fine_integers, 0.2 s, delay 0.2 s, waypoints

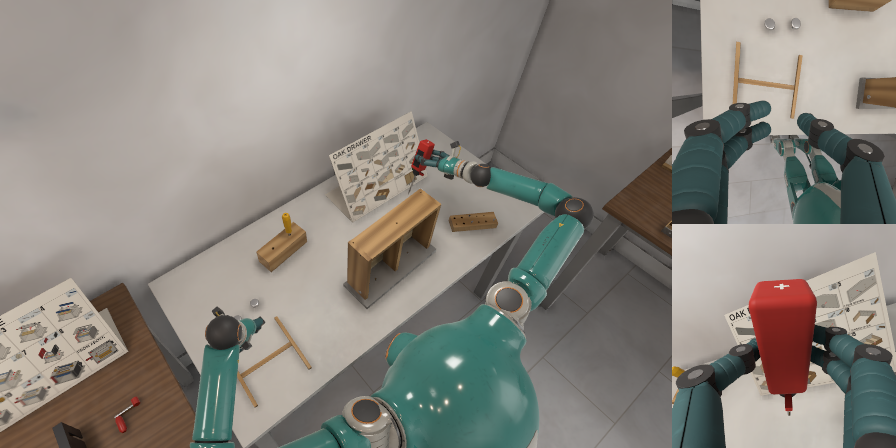R 623 -499 321, 95 13 -29, 2 -94 -35, 35, tips 0 -25 144, 12 27 146, -12 27 147. L 417 333 336, 28 -22 -94, 4 -97 24, 25, tips 0 22 146, 12 -20 147, -12 -20 147. Base. Camera -79 403 1403, 48 -35 -80, -61 -80 -2
62298,-49853,32124,-22892,2817,-16552,3472,0,-2516,14432,1151,2662,14637,-1152,2669,14656,41697,33256,33620,28765,1079,3978,2464,0,2154,14574,1151,-2031,14666,-1152,-2008,14670,0,0,0

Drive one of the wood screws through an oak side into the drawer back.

61458,-50731,32373,-22870,2828,-16608,2001,0,1645,12048,1151,-1048,13032,-1152,-1131,12856,41654,33289,33585,28766,1074,3986,2570,0,2193,14612,1152,-2081,14680,-1152,-1975,14660,40,25,-1
